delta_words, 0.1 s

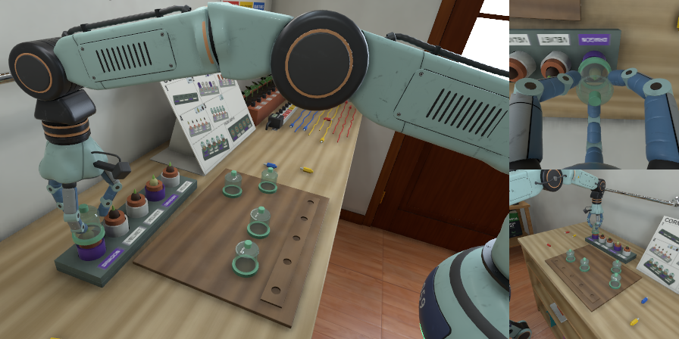R -257 369 432, 1 100 0, -75 0 -67, 39, tips 0 -26 146, 24 14 146, -24 14 145. Base. Camera 481, 5 49 87, 99 -11 0

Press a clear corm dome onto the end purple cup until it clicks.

R down 13 tipaway 0 close 15t500514494i481489491m519489491 B500500500
